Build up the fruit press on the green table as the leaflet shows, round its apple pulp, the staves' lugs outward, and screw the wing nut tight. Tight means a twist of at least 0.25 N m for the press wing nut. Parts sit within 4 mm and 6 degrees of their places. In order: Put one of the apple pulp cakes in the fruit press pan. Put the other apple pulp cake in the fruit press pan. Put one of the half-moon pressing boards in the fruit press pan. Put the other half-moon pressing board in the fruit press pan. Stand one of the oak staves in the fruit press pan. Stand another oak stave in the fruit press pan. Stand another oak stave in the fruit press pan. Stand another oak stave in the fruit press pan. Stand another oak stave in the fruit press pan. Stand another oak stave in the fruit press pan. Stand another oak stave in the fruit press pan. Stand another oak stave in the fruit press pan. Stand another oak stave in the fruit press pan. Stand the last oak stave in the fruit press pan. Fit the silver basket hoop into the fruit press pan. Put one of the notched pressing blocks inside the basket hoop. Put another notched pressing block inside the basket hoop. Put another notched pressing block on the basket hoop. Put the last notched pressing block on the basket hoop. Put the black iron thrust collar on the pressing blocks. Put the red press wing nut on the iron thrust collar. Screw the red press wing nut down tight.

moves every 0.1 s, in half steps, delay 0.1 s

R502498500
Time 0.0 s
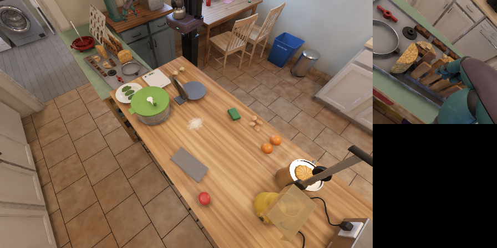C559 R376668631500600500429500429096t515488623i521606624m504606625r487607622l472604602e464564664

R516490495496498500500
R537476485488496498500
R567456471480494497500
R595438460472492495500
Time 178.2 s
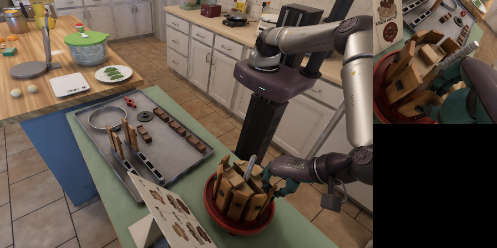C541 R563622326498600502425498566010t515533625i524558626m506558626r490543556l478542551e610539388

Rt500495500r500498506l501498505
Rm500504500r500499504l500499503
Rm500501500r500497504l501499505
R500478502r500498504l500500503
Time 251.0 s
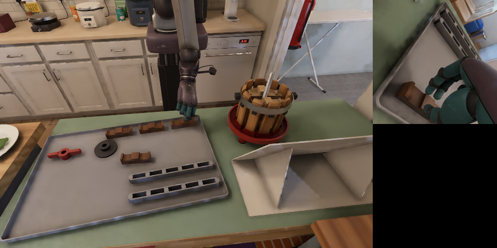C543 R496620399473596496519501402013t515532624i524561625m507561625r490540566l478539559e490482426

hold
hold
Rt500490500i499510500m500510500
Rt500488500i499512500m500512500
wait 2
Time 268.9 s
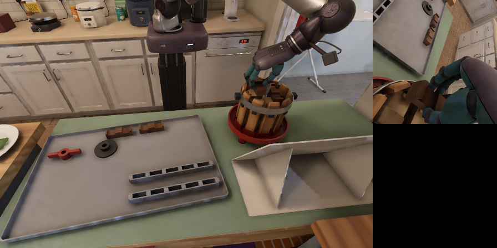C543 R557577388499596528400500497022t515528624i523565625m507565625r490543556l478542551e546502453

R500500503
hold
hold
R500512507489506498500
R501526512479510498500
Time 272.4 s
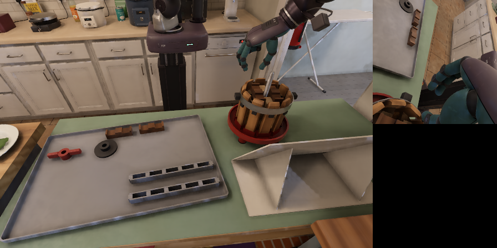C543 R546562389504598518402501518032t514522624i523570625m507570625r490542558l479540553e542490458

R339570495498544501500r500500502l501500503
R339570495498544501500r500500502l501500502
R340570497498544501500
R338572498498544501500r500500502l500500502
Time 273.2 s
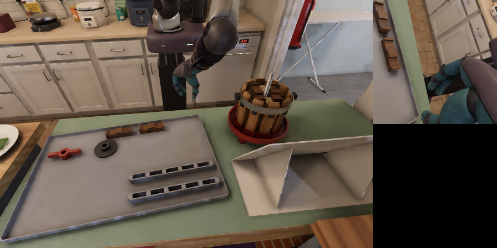C543 R492587387512599512424501565032t514523624i524570625m507570625r490541565l479539559e530494438

R340572497500544503500
R340572497498544501500
R339572495497544502500
R340572497497544502500
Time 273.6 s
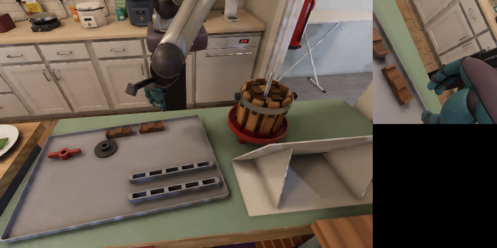C543 R470598386513599509440500580032t514523624i524570625m507570625r490540566l479539559e521501426

R340572497498544501500
R340572497498544501500
R346570498498544501500
R367564500498536501500
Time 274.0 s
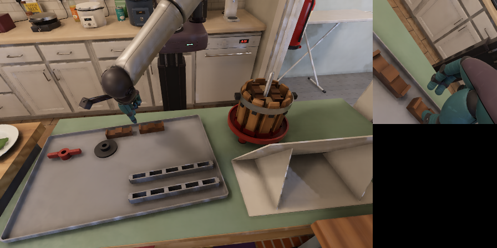C543 R444610385514599505462500593032t514523624i524570625m507570625r490540566l479539559e502513412

R397554500498528501500
R437536501498518501500
hold
hold
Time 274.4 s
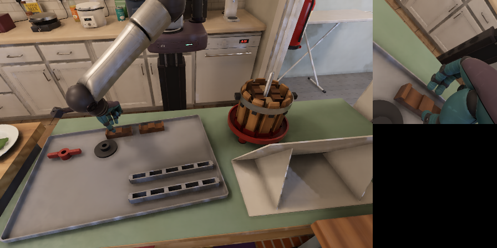C543 R425619385514599503479500598032t514523624i524570625m507570625r490540566l479539559e485523406

hold
hold
R521502505498500514500t501497500i500503500m500503500
R537506508497500527500e581504513
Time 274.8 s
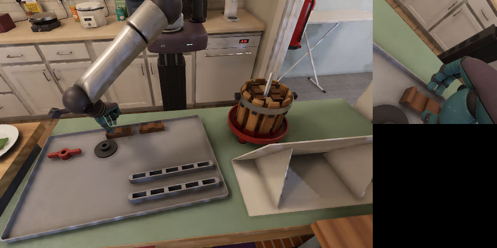C543 R424620385514599502481501598032t514523624i524570625m507570625r490540566l479539559e483523406

R539520506495498528500e580514512
R525530507e552524507
R511528505
hold
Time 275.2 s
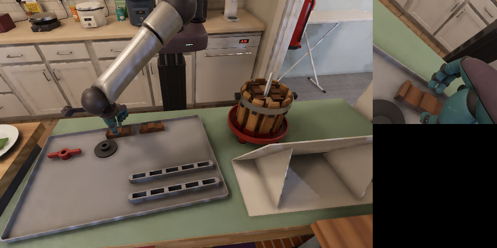C543 R429623385501600500480500598037t515520624i524573625m507573625r490540566l479539559e494525407

hold
hold
hold
R498500501t500504501i500495500m500495500
hold
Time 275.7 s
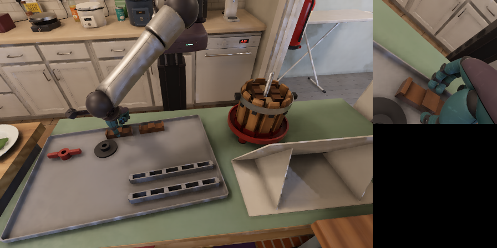C543 R429625386500600500480500598037t515520624i524573625m507573625r490540566l479539559e495527407

Rt500505500i500495500m500495500
Rt500505500i500494500m500495500
Rt500505500m500495500
Rt499500500m500495500
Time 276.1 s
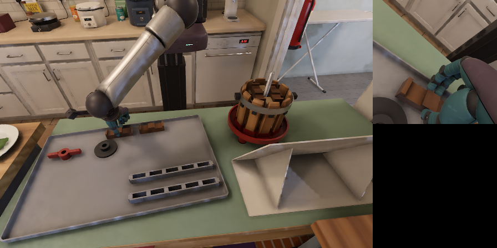C543 R429625386500600500480500598026t515525625i524567626m507567625r490540566l479539559e494527407

Rt500505499i499498499m500499499
Rt501511497i499496498m499497498r500500498l500501498
Rt501515496i499495498m499496498r500500497l501500497
R505498496498502501500r500500497l501501497
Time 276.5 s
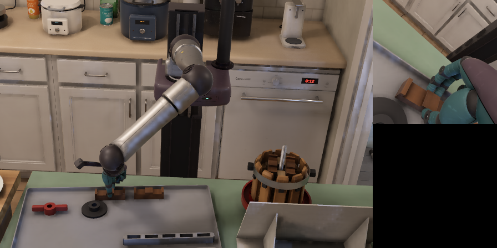C530 R447774606500600500490500600024t515526624i524565625m506566625r490540565l478539558e514676621

R509498489i499493499m500494498r500500497l501501498
R509498489r500500497l501501498
Ri499492498r500500497l500500498
hold
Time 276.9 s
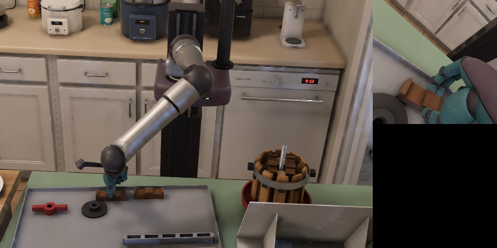C530 R448774605500600500491500600023t515527624i524565626m506566625r490540561l479540555e515676621

Rr500501497l500500498
hold
hold
Rt501506499i500497499m500497499
Rt499500500i500499500m500499500r500499501l500500501
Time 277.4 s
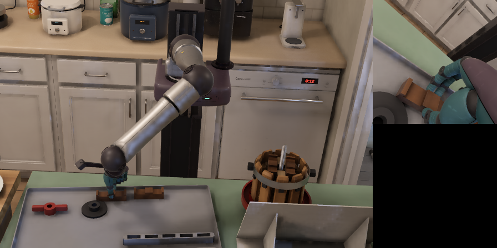C530 R448774605500600500491500600023t515527624i524565625m506565625r490541558l479540553e515676621

Rt500498500i500502500m500502500
Rt500496500i500504500m500505500
Rt500494500i500508500m500508500r500500502l500500502
Rt500496500m500506500r500500503l500500503
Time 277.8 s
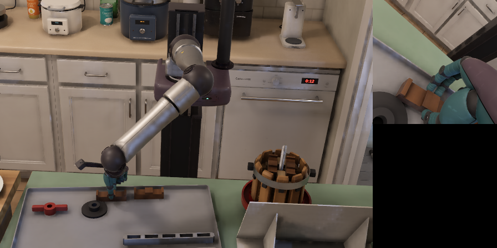C530 R448774605500600500491500600028t515524624i524567626m506568625r490540559l478540553e515676621

Rm500503500r500500504l500500503
Ri500501500r500500504l500500503
R492500499500500494500
R476500497503498482500r500500502
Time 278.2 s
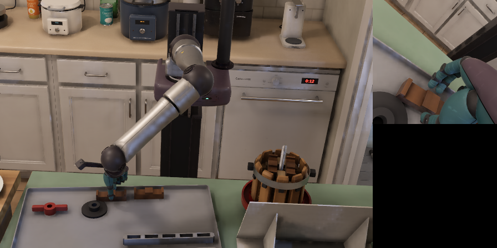C530 R448774605500600500491500600038t515520624i524574626m506574625r490540563l478540557e515676621

R466504498502498475500r500500502l501500501
R467514499503498476500
R479516500501498483500
R491512502l500499501
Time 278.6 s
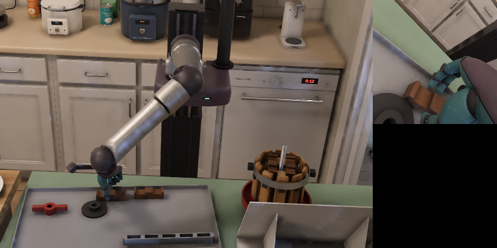C530 R444775604510599501491500600038t515520624i524574626m506574625r490540566l479540559e506677620

R497506503
hold
hold
hold
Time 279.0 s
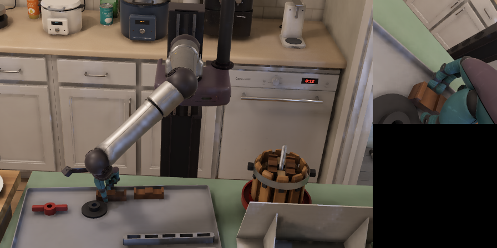C530 R443777604514599501490500599038t515520624i524574626m506574625r490540566l479539560e503679620

Rt500505500i500494500m500495500
hold
Rt500505500i500494500m500495500
Rt500504500i500494500m500495500
Rt500504500i500494500m500495500
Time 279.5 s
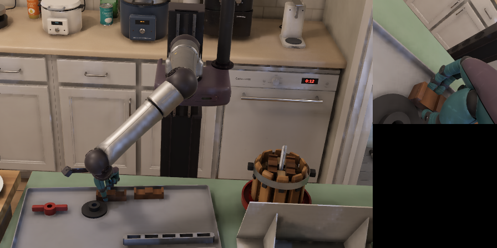C530 R443777604514599501490500599027t515525624i524567626m506568625r490540566l479539560e503679620

Rt500499500i500499500m500495500
Rt501505499i499496499m500498499
Rt501515496i499492497m500495497r500500498l500500498
Rt502523493i498488496m499492496r500500497l501500497
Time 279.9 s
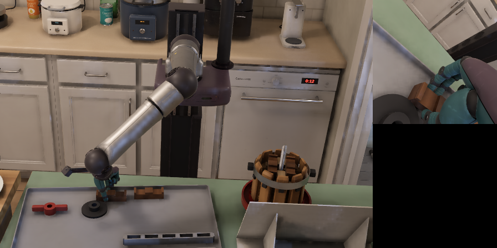C530 R443777604514599501490500599024t515526624i524565626m506565625r490540566l478539559e503679620

Rt502524492i498488496m499491496r500500497
R499490501t502523493i498487496m499490496r500500497l501501497
R499472501r500500497
R500456503r500500497l500500498
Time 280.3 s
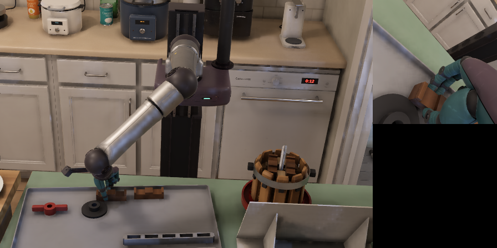C530 R443776604514599501490500599022t514527624i524565625m506565625r490540562l479540556e503679620

R501444501r500500497l500500498
R501450501
R501466501r500501497l500501498
hold
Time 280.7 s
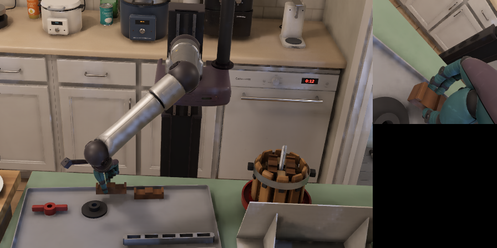C530 R443768604514599501490501599022t514527624i524564625m506565625r491540558l479540553e504673621

R500494503
Rr499501499l500501499
hold
hold
Rr500502499
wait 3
R529482493500484500500
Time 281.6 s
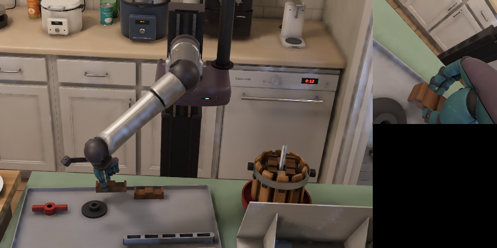C530 R443767604514599501490500599022t514527624i524564625m506565625r490543556l478542551e504672621

R561462481500468500500
R603446465500446500500
R633438457500432500500
R653436455500424500500e647444548
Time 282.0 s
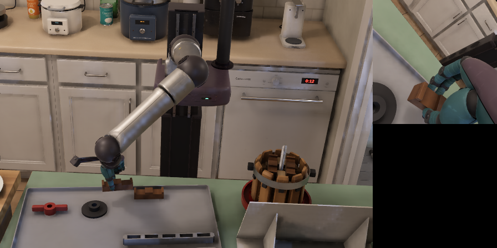C530 R451763601514599503475500597022t514527624i524564625m506565625r490543556l478542551e513668622

R660436457500424500500e645448561
R662438460500424500500
R665438463500426500500
R666438467500426500500
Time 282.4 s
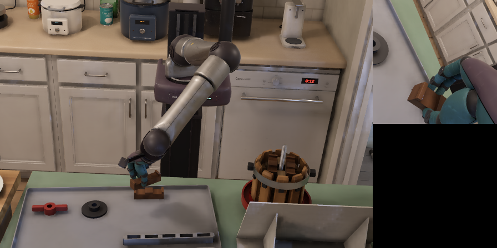C530 R476753593511599508437501578022t514527624i524564625m506565625r490543556l478542551e537658631

R666438470500426500500
R666438473501426499500
R666438473501426499500
R667440477500426500500
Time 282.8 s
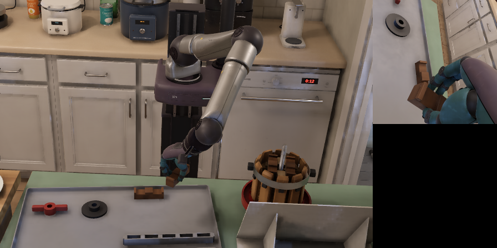C530 R503743588507599512411500545022t514527624i524564625m506565625r490543556l478542551e554650645

R667438480500426500500
R668438485500424500500
R666438489500422500500
R668438493500418500500
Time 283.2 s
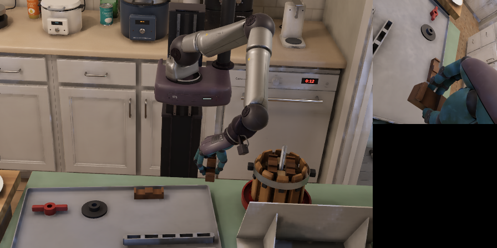C530 R531733583501599515400500504022t514527624i524564625m506565625r490543556l478542551e563644658

R667440496500416500500e531476574
R667452501499410499500
R662468508499404499500
R652480518499400499500
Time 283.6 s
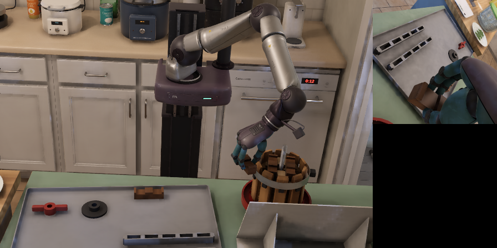C530 R558724581494599513409500458022t514527624i524564625m506565625r490543556l478542551e569640670

R635488525500400500500
R610494533500400500500
R585500542500402500500
R557504543499414499500
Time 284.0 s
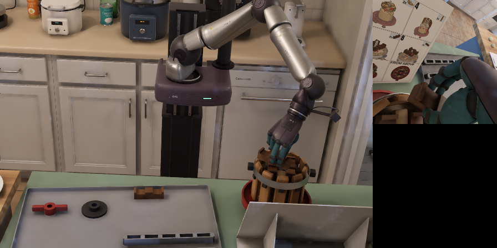C530 R581721584488599508446500416022t514527624i524564625m506565625r490543556l478542551e569634680

R535506539499430499500
R515504526499456499500
R505502514
hold
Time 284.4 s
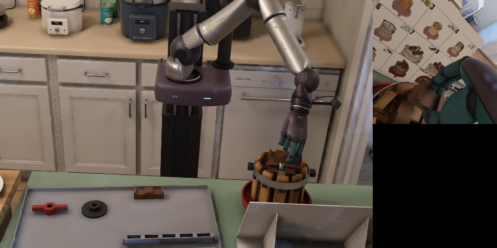C530 R589722589485599502486500401022t514527624i524564625m506565625r490543556l478542551e565627686

hold
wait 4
R496496501
R494496502
hold
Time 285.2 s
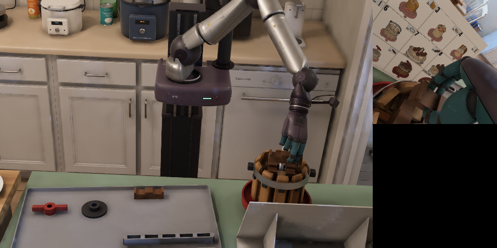C530 R590722590486599502489500401022t514527624i524564625m506565625r490543556l478542551e564626687

R496498501
hold
hold
R496520501527500497500
R494540502549500494500
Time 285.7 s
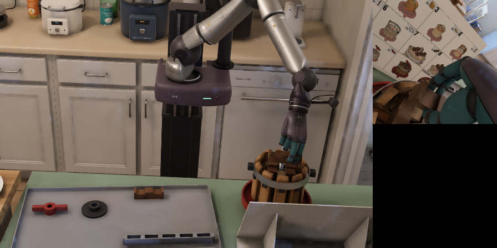C530 R589723590486599502489501401022t514527624i524564625m506565625r490543556l478542551e563626685

R493546501546500494500
R496540501529500496500
R499524501
R500512500497500500500
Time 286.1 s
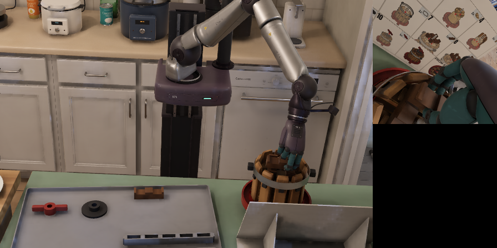C530 R589730590488596524489523403022t514527624i524564625m506565625r490543556l478542551e560628673

R498506504480500502500
R498506510466500504500
R499504514463500503500
R499502514470500502500
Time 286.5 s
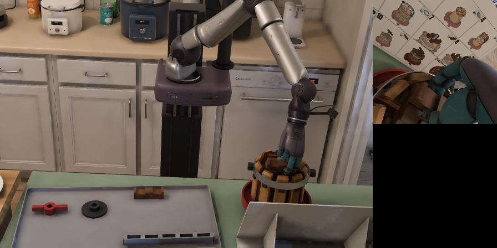C530 R589731590487598516489515402022t514527624i524564625m506565625r490543556l478542551e563628677

hold
hold
hold
hold
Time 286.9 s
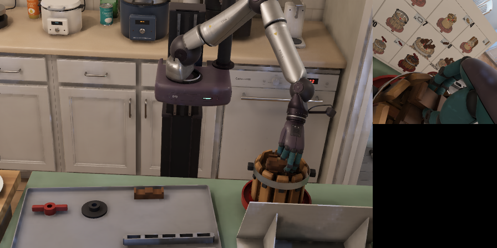C530 R589732591486599504488502401022t514527624i524564625m506565625r490543556l478542551e567630685

hold
Rt501512497i499493498m500495498
Rt500499500i500499500m500499500
Rt500498500i500502500m500502500
Rt500497500i500505500m500504500
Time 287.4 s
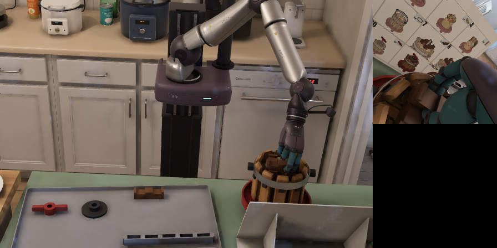C530 R589732591486599503488502401026t514524624i524565626m506566625r490543556l478542551e567630685

Rt500494500i500509500m500508500r500499502l500499501
Rt501495500i500509500r500497503l500499504
Rt501498500i500505500r500498506l500499503
Ri500501500r500499504l501499505
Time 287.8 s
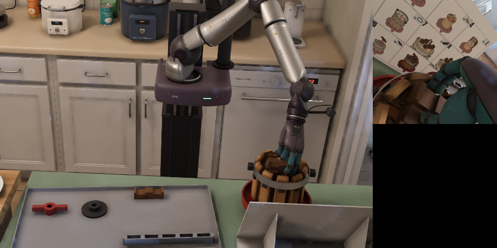C530 R589732591486599504488502401039t515520624i524575626m506573625r490540560l478540554e567630685

R497480503i500499500
R497448503r500500502l501499504
R497410503r500500502l500500502
R496382504r500500502l500500502
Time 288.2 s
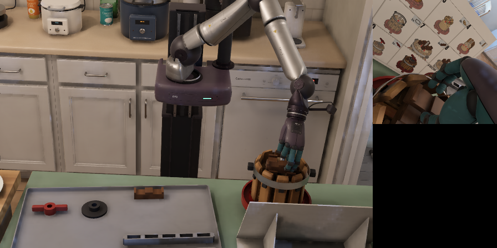C530 R589727591486599503488502401038t515520624i524574626m506574625r490540563l479539558e566628685

R483384505497498500500r500500502
R464408508r500500502
R434448513500496500500
R401486518500494500500
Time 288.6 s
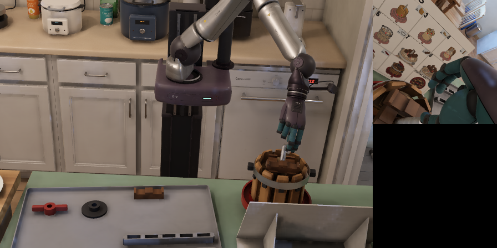C530 R584710592486599502490501401038t515520624i524574626m506574625r490540566l479539560e556618690

R373522522500492500500
R358554524500492500500
R355576527500492500500
R354586528500492500500
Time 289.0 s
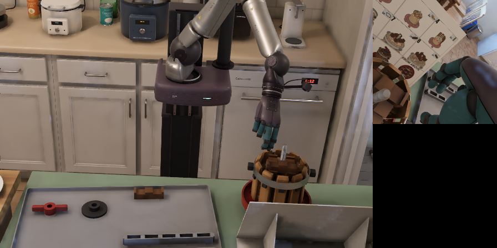C530 R566715595486599502494501400038t515520624i524574626m506574625r490540566l479539560e549613692

R354590528500492500500
R351590528499492499500
R352590527499492499500
R352590527497492500500
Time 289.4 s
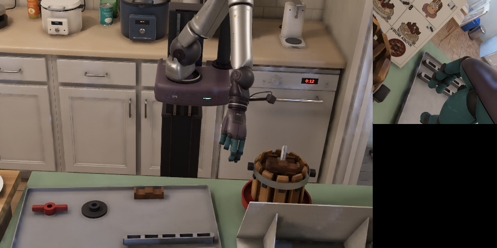C530 R542729599486599501498501400038t515520624i524574626m506574625r490540566l479539560e546613688

R354590528499492501500
R354590528499492501500
R354590528500492500500
R351590528499492499500
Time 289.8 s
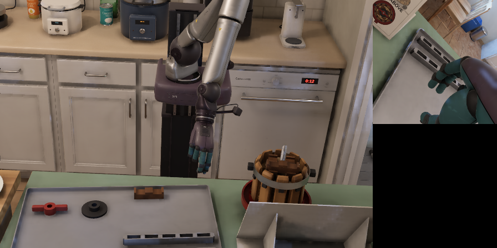C530 R519745603485599499503500400038t515520624i524574626m506574625r490540566l479539560e546617674

R354592528499492499500e465588355
R354592528499492499500e452604353
R371586526e447608368
R397578522499494499500e448602391
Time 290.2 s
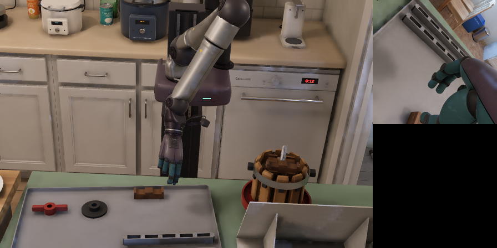C530 R492761608486599498508500400038t515520624i524574626m506574625r490540566l479539560e538635645

R431560516
R463536509
R484516506
R496504504500500500500
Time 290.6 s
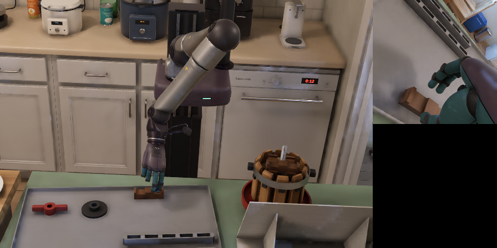C530 R484769610486599498510499400038t515520624i524574626m506574625r490540566l479539560e533645636

hold
R499500501
R499502501
R497514500
R499528499503502500500
